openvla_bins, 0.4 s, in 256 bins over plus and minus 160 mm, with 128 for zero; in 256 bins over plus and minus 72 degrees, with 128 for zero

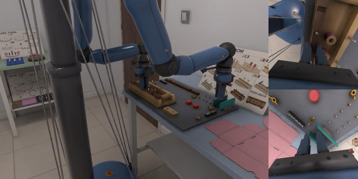R 414 33 995, 2 92 39, 7 -39 92, 22. L 55 -11 1156, 2 92 39, 86 -22 46, 17. Base. Camera 515, -2 -92 -39

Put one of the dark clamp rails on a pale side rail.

128 128 128 128 128 128 59 128 123 126 128 128 128 87 128 128 128
